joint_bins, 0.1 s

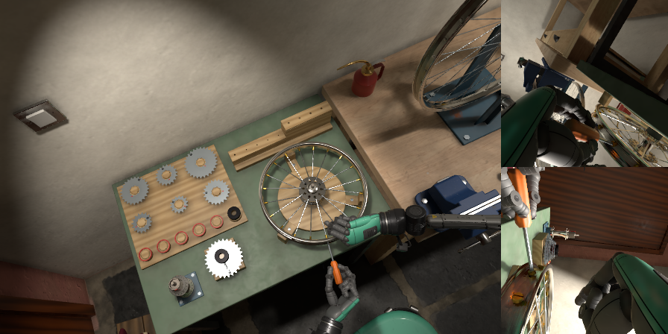R joints 57 48 -79 98 2 9 2, 554 -24 147, 83 37 -42, -25 92 31, 0, tips 21 44 80, 17 48 125, 6 44 75, -10 40 66, -23 39 60. L joints 15 44 -57 100 12 19 -90, 448 24 58, 90 -37 21, 29 90 32, 11, tips 16 -32 124, 24 -58 125, 6 -58 125, -10 -43 56, -22 -42 50. Torso joints 331. Base. Camera 387 207 1181, 39 -13 -91, -54 -83 -11

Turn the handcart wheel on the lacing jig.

128 128 128 128 128 128 128 0 128 128 128 128 128 128 128 128 128 128 128 128 128 128 128 120 124 135 141 110 91 109 0 128 128 128 128 128 128 128 128 128 128 128 128 128 128 128 128 128 128 128
